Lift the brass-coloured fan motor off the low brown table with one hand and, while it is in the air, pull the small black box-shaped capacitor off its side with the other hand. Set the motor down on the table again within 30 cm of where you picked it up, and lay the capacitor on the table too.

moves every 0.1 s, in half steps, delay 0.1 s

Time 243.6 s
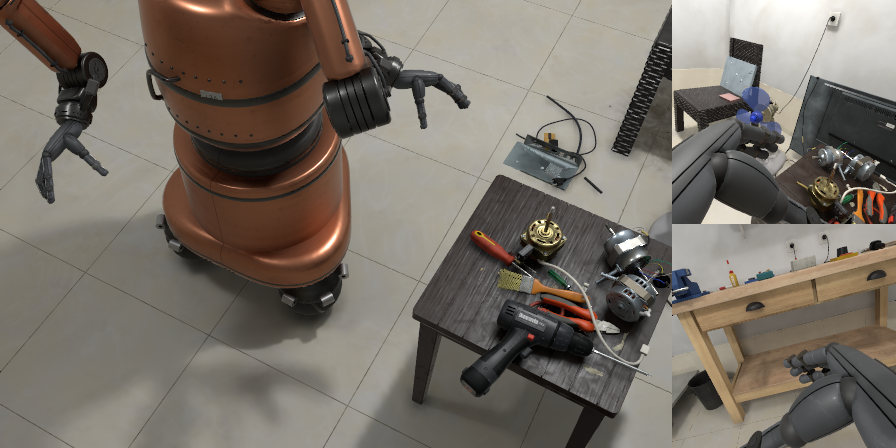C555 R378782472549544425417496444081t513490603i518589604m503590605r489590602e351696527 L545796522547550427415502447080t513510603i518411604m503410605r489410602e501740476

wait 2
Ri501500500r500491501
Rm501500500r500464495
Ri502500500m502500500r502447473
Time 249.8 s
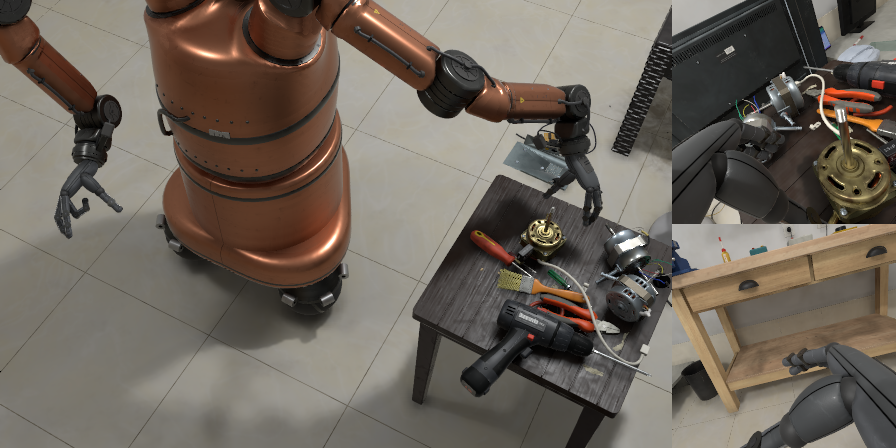C555 R378809472549544425417496444081t513489603i520589604m505590605r491534555e351723527 L610845501469590471428498570080t513510603i518411604m503410605r489410602e544768514

L494504494
L486510489498504499500e488512493
L475522480498508496500
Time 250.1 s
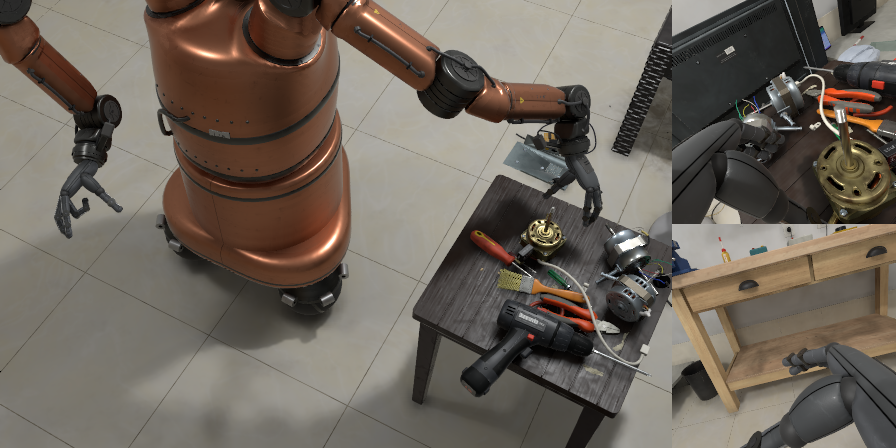C555 R378809472549544425417496444081t513489603i520589604m505590605r491534555e351723527 L609846500469590471428498570080t513510603i518411604m503410605r489410602e543769513

L465532473498510496500
L461536471499508497500
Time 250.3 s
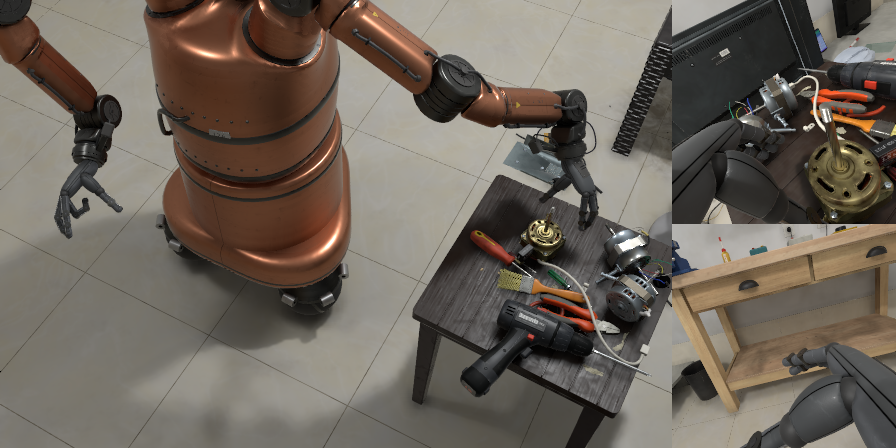C555 R378809472549544425417496444081t513489603i520589604m505590605r491534555e351723527 L606849498469591471431500572080t513510603i518411604m503410605r489410602e541771511

L466536474499506497500
L473536479499504497500
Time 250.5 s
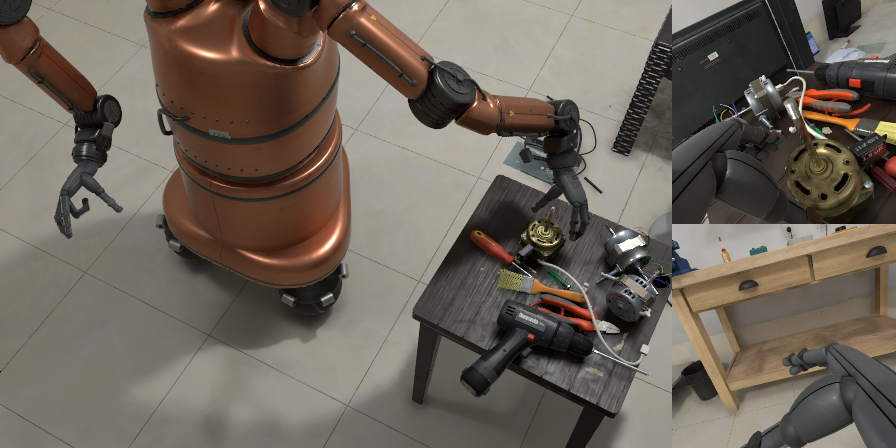C555 R378809472549544425417496444081t513489603i520589604m505590605r491534555e351723527 L602852495469591472433500574080t513510603i518411604m503410605r489410602e539773509

L481532486t500496501i500505501m500505500r500505500
L487522490
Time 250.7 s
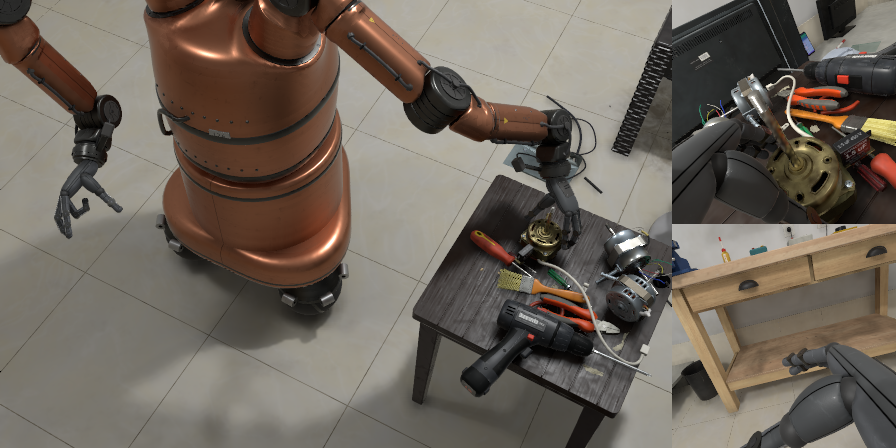C555 R378809472549544425417496444081t513489603i520589604m505590605r491534555e351723527 L599856493470591472434501575080t513510603i518411604m503411605r489410602e537775509

L494512494i500505501m500505500r500505500
L497506498t500494500i500500501m500505500r500505500
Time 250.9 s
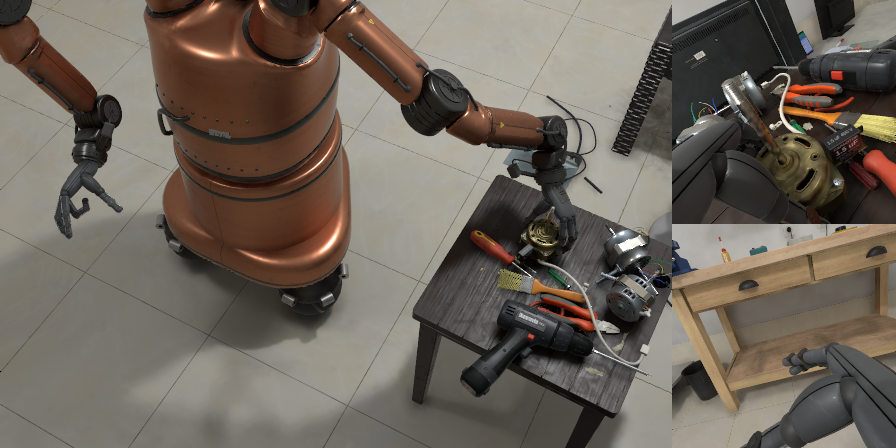C555 R378809472549544425417496444081t513489603i520589604m505590605r491534555e351723527 L598858492470591472434501575080t513507604i518415605m503415605r490415602e537775509

Lt500499500m500505500r500505500
Lm500505500r500505500
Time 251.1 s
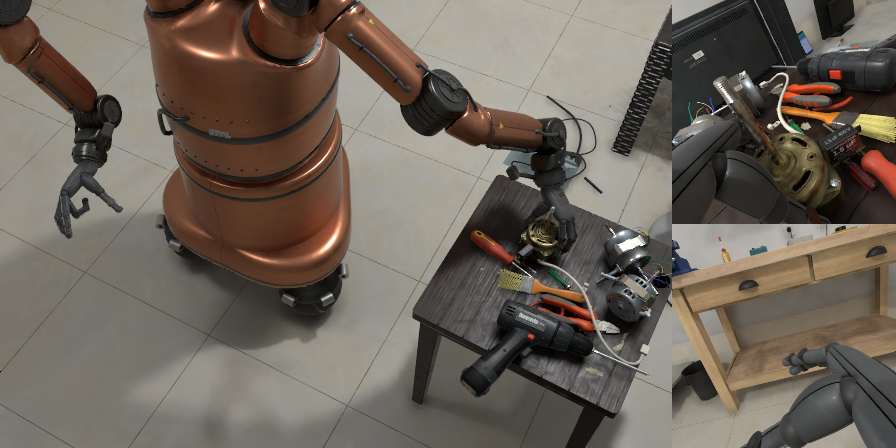C555 R378809472549544425417496444081t513489603i520589604m505590605r491534555e351723527 L598859491470591472434502575076t513504604i518413605m503417605r490417602e537775509

Lt500491501i500508502m500503500r500501500
Lt501468500i499520503m500508500r500505501
Lt503450492i499530502m500515499r500508501
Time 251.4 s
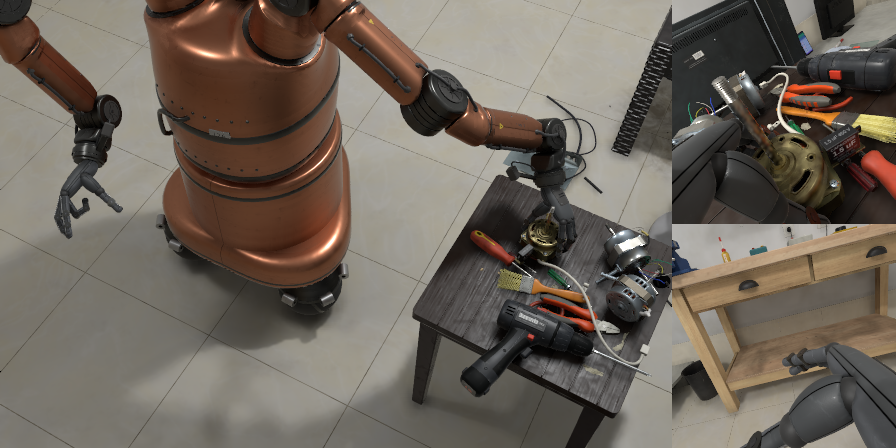C555 R378809472549544425417496444081t513489603i520589604m505590605r491534555e351723527 L598859491470591471434502575073t513503605i518415605m503419605r489418602e537775509

Lt504446488i499532501m500518499r500510501
Lt504446486i500530499m500519498
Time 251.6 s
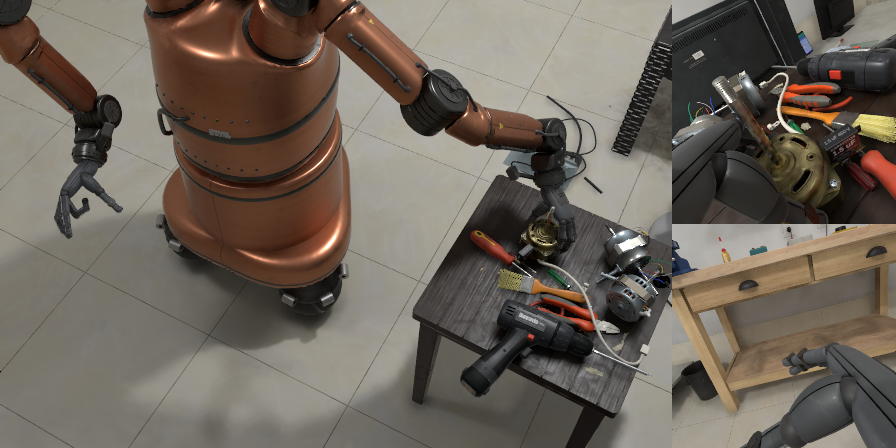C555 R378809472549544425417496444081t513489603i520589604m505590605r491534555e351723527 L598859491470591472434501575069t513500605i517418606m503420605r489419602e537775509

hold
Lr501509500
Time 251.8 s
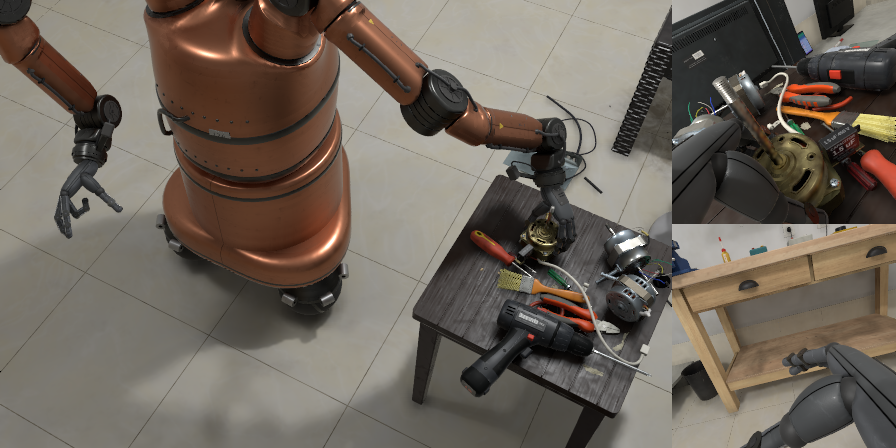C555 R378809472549544425417496444081t513489603i520589604m505590605r491534555e351723527 L598859492470591472434501575068t513501605i517420606m503420605r489420602e537775509

Lt503446486
Rt500503501i500496501m500496500
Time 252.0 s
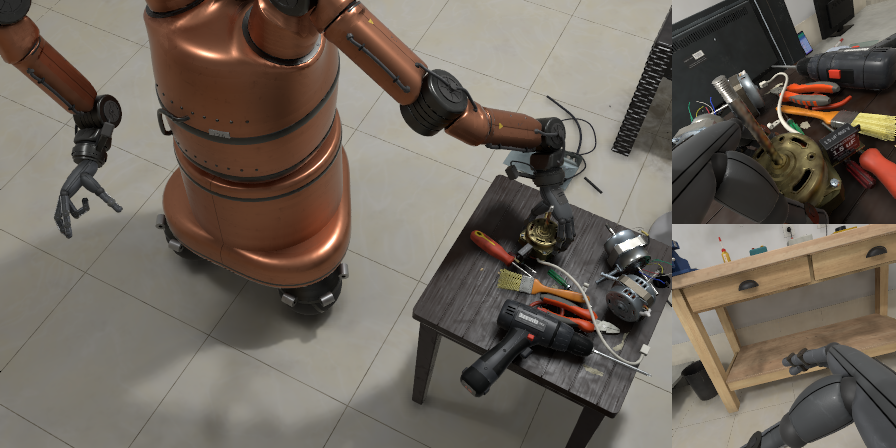C555 R378809472549544425417496444081t513489603i520589604m505590605r491534555e351723527 L598859492470591471434502575068t514501605i518421606m503420605r490420602e537775509

R508498498502498501500t500512501i500485501m500488500 L502496497
R519494495503494502500m500488500 L502490497
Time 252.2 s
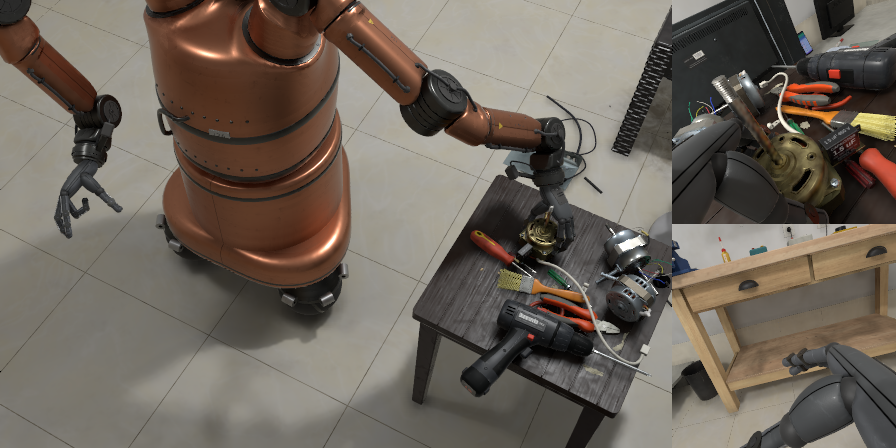C555 R378809472549544425417496444081t513491604i520586605m505587605r491534555e351722527 L598859492470591471434502575068t514501605i518421606m503420605r490420602e537775509

R540486489507486507500t500512500i500489500m500488500 L500472496
R558480482511480509500t500511500i500490500m500488500 L499450497500502500500
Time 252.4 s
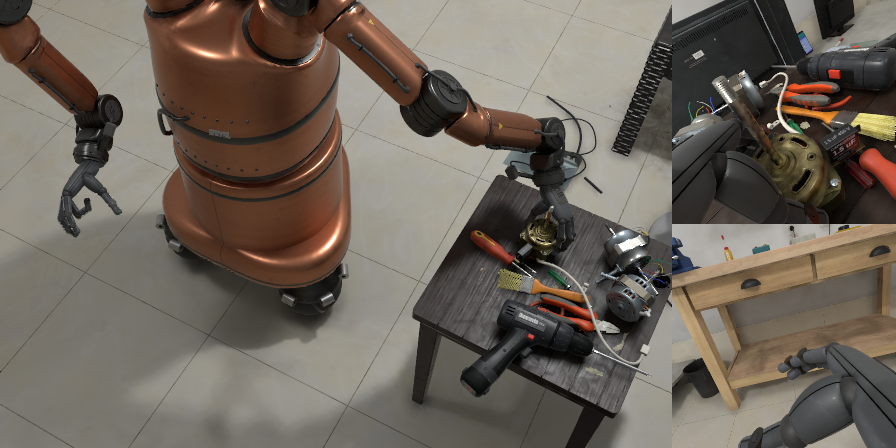C555 R381808472551546427419496441063t513500605i520575606m505578605r491534555e353720525 L598858492470591472434501575067t513501605i517421606m503420605r489420602e536774507

R577476477514476511500t500511500i500496500m500489500 L490430494500504500500e486470451
R591472474516470512500t500506500i500496500m500495500 L477416491502506501500
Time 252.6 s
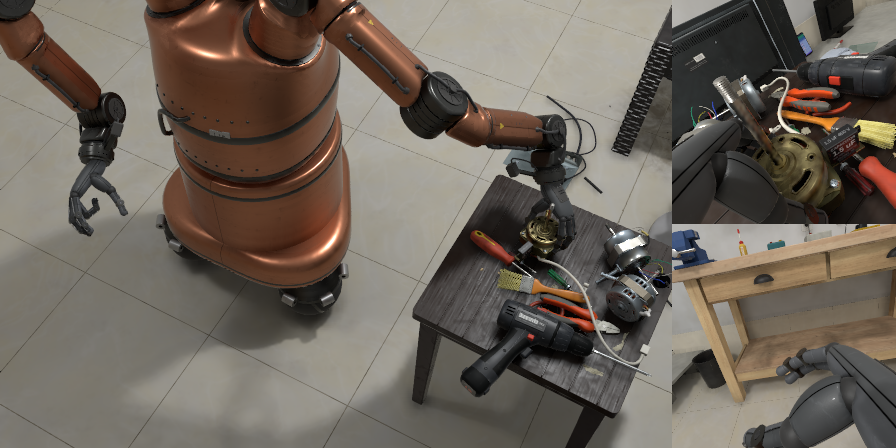C555 R388806469554551434424496435051t513507605i520569606m505571605r491534555e358715523 L597853491470591472434501576067t513501605i517421606m503420605r489420602e535771502

R600470472516468512500t500504500i500497500m500496500 L459416482504508500500
R600470472516468512500t500508499i500495499m500496499 L443420474504510500500
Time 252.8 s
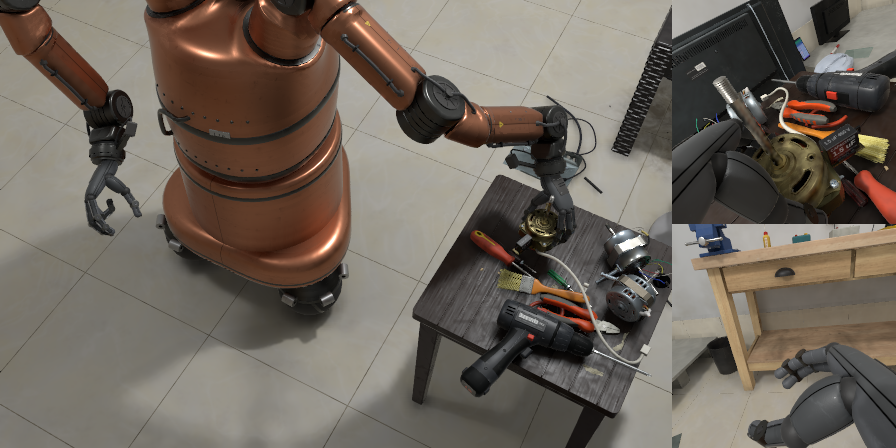C555 R399803467559558444433496426044t513511605i520568606m505567605r491534555e365709521 L594844490469591474436500577067t513501605i517421606m503420605r489420602e532767495

R601470471514468511500t500501500i500498500m500498500 L431428467504514500500e444468430
R602470472514468508500t501513498i500493499m500493498r500500499 L426430464506514501500e439468434
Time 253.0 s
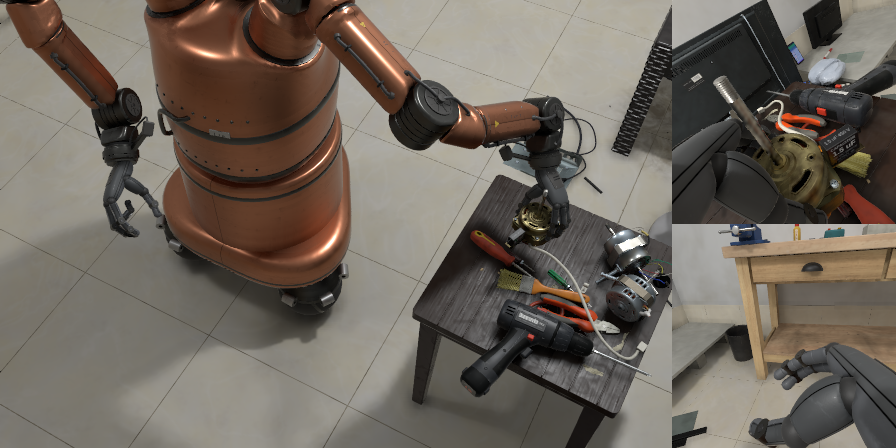C555 R410801464562563454442498419038t513515604i520565605m505565605r491534555e372703519 L587837487467592477439499579067t513501605i517421606m503420605r489420602e526763487

R602468472512470507500t500498500i500501500m500501500r500501500 L423434464505514503500
R601468473510470506500r500500501 L424434463503514502500
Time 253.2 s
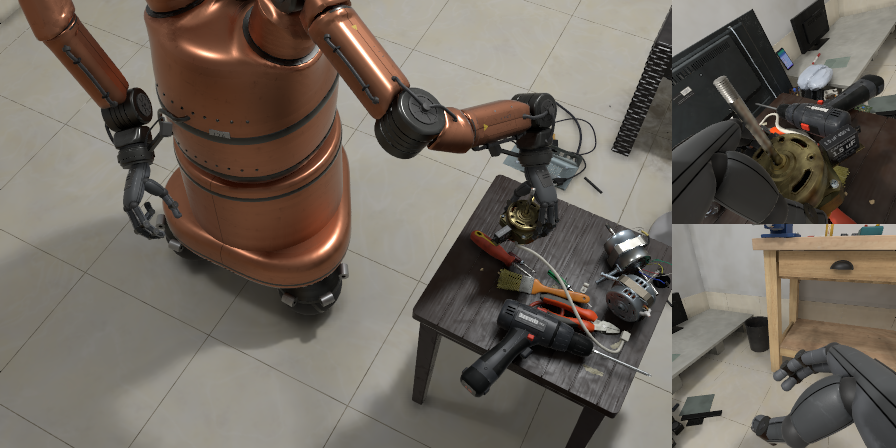C555 R422797461565567465452501412031t513519604i520562605m505562604r491534555e378699518 L579830483466592481444496582067t513501605i517420606m503420605r489420602e519759480

R601468473509470505500r500500501 L425434461503514502500
R603468474509470505500i500501500 L424434460503514502500e430466457
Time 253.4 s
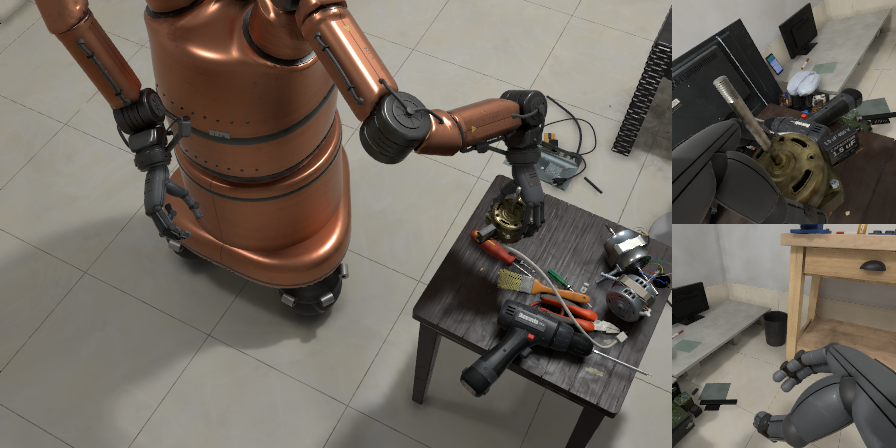C555 R433794458567570475462503407037t513515604i520565605m505565605r491534556e384696517 L571824479465592484448495585067t513501605i517420606m503420605r489420602e512754475

R602468476507470504500 L424436460503514502500e427468462
R604468477505470503500 L426436459502514501500e432450465
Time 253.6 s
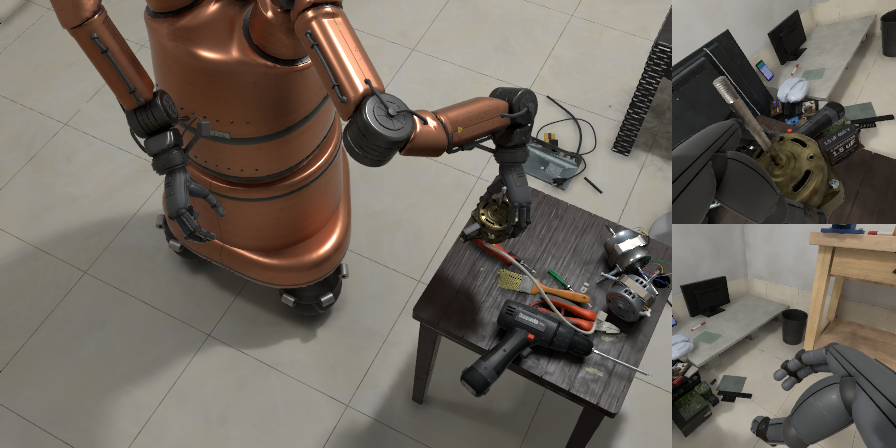C555 R444791455567572485473505404039t513514604i520565605m505565605r491534556e390695517 L563818475463592487452493588067t513501605i517420606m503420605r489420602e503751471

R602468476505472503500 L428434458502514501500e439428469
R605468475503472502500 L428434458502514501500e440418475
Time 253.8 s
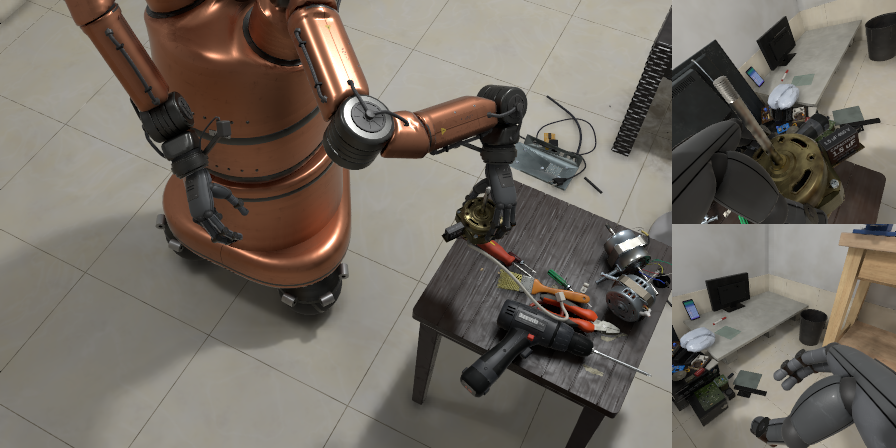C555 R455788453568573494483507402039t513513604i520565605m505565605r491534556e396695516 L555811470462592489457493590067t513501605i517420606m503420605r489420602e496744467

R605468478502472501500 L426436456499514502500e439414481
R604468477502472501500 L427438455499512502500t503446486i500526499m501518498r500510500
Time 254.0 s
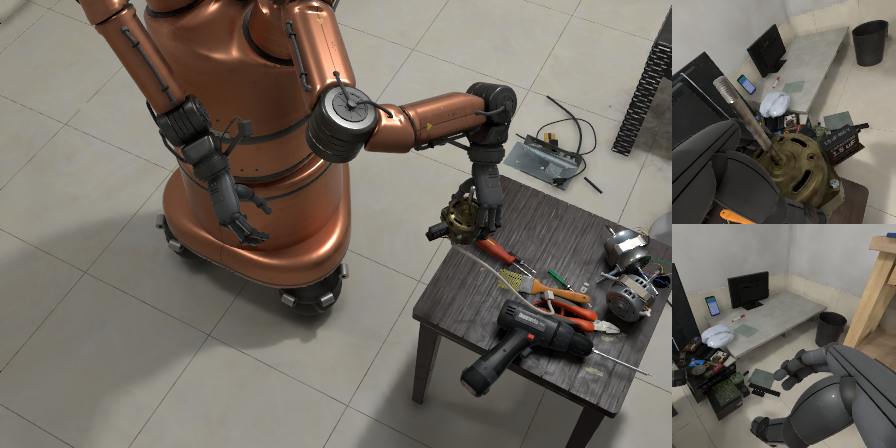C555 R467784450567574502494508401039t513513604i520565605m505565605r491534556e400697515 L547805465462592492461492592067t513501605i517420606m503420605r489420602e490735465

R604466477499472502500 L428436453499512502500
R603468479497472501500 L430438454497512501500e429438501
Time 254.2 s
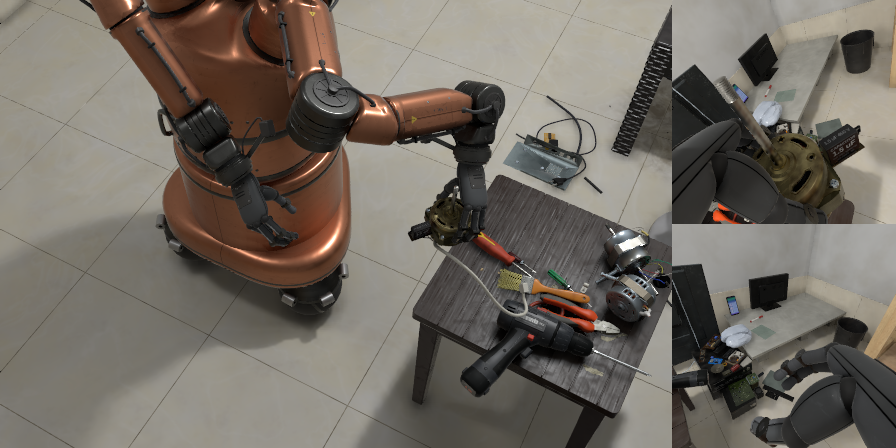C555 R478781448566575509504508400039t513513604i520565605m505565605r491534556e405701513 L539799460461592493465492594067t513500605i517420606m503420605r489420602e481728465

R594470481497476501500 L436444458497510501500e445426509
R583474483497480501500 L448450463497508501500
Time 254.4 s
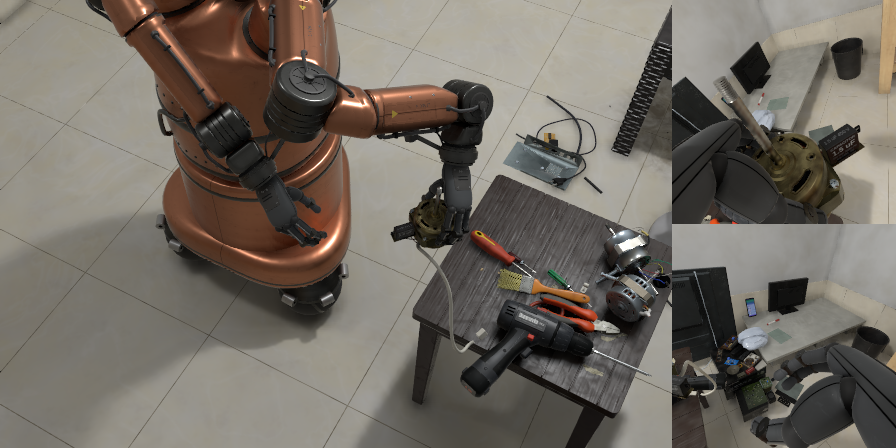C555 R489778446564575515514508401039t513513604i520565605m505565605r491534556e410706511 L531793455460592494470493595067t513500605i517420606m503420605r489420602e475721465

R561480488498484499500 L462462474497508501500
R537486493498490499500 L477474484
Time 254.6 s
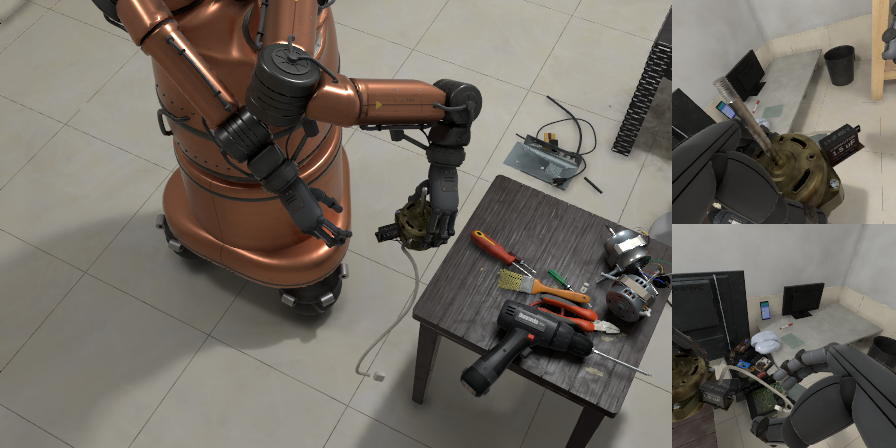C555 R497775444563576519521507403039t513513604i520565605m505565605r491534556e415710510 L526789451460592494472494596067t513500605i517420606m503420605r489420602e470716466

R517492496498496499500 L488484493
hold
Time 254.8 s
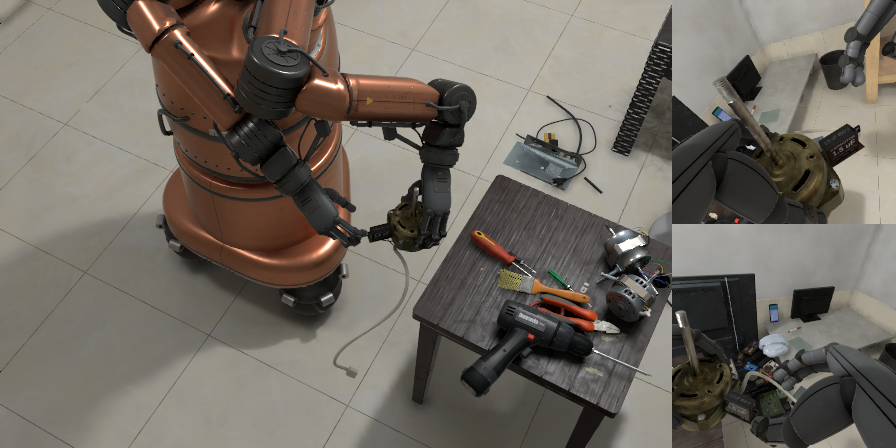C555 R500774443562576521524507403039t513513604i520565605m505565605r491534556e416712510 L524787450460591495474494596067t513500605i517420606m503420605r489420602e469715467

hold
hold
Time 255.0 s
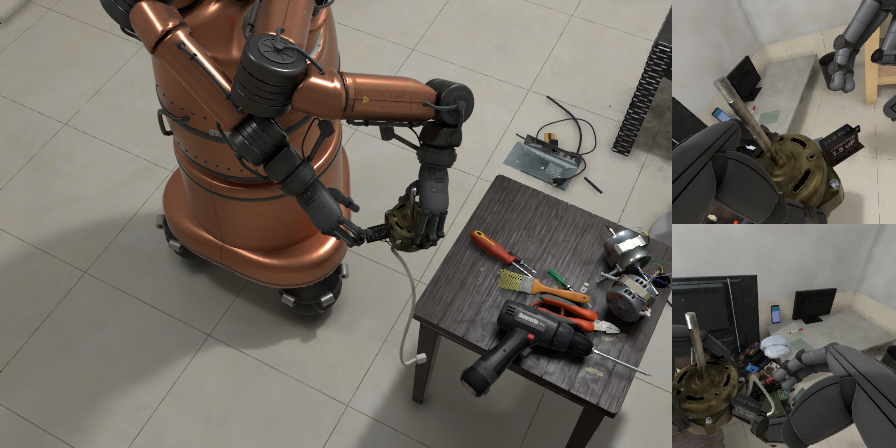C555 R501774443562575521524507403039t513513604i520565605m505565605r491534556e416712510 L523787450460591494474494596067t513500605i517420606m503420605r489420602e469715467

hold
hold
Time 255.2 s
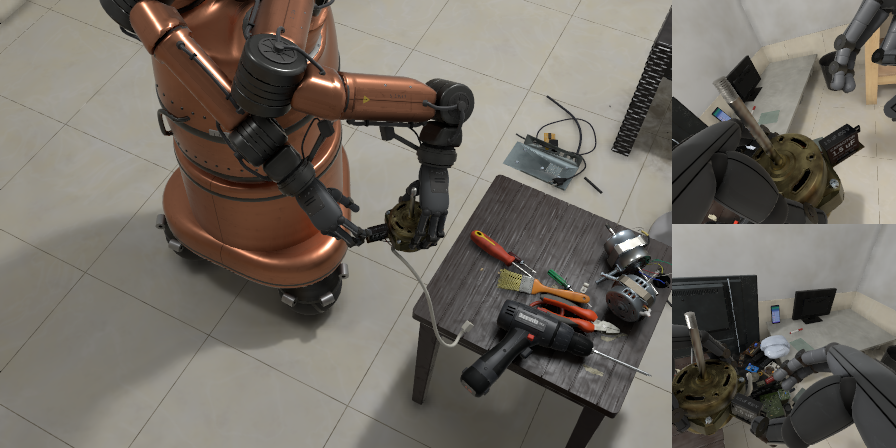C555 R500774443562575521524507403039t513513604i520565605m505565605r491534556e416712510 L523787450460591494474494596067t513500605i517420606m503420605r489420602e469715467

hold
R499496502
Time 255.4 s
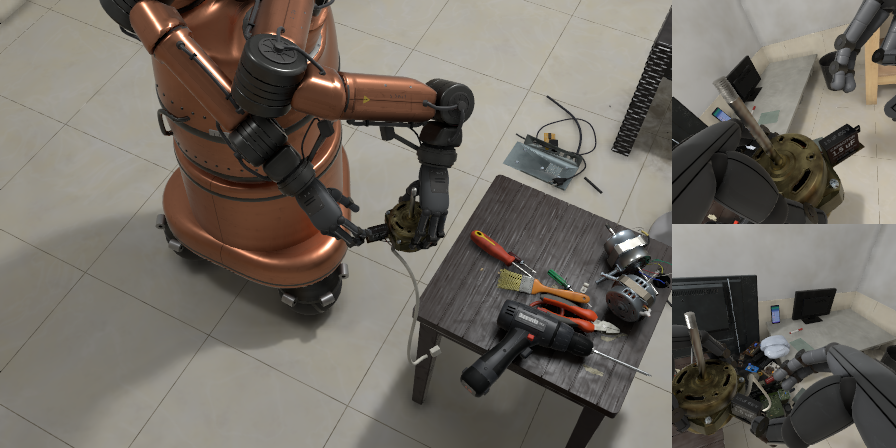C555 R500774443562575521524506403039t513513604i520565605m505565605r491534556e416712510 L523787450460591494474494596067t513500605i517420606m503420605r489420602e469715467

L502492501
hold
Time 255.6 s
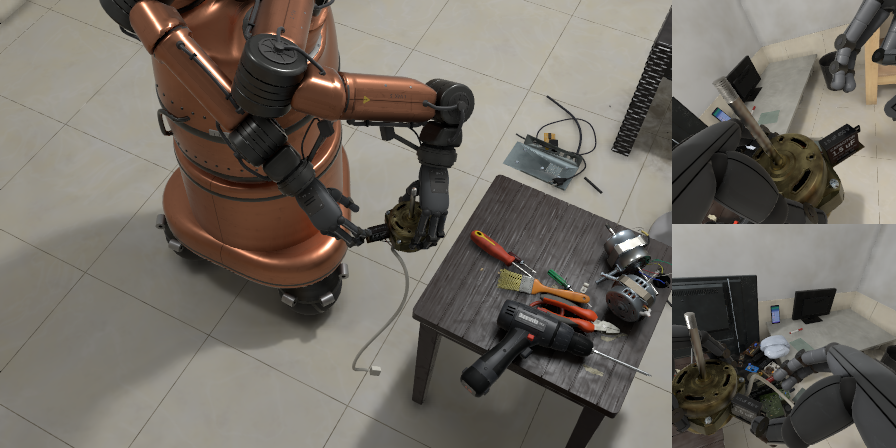C555 R500774443562575521524506403039t513513604i520565605m505565605r491534556e416712510 L523787450460591494474494596067t513500605i517420606m503420605r489420602e469715467

hold
hold
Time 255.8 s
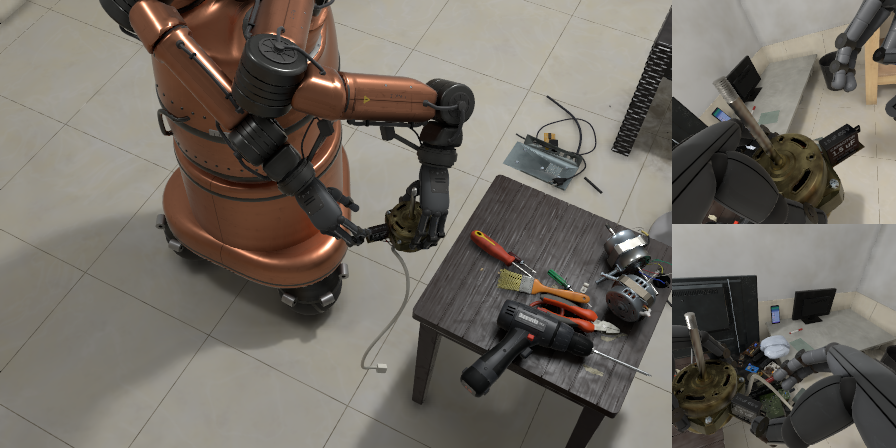C555 R500774443562575521524506403039t513513604i520565605m505565605r491534556e416712510 L524787450460591494474494596067t513500605i517420606m503420605r489420602e469715467

hold
hold
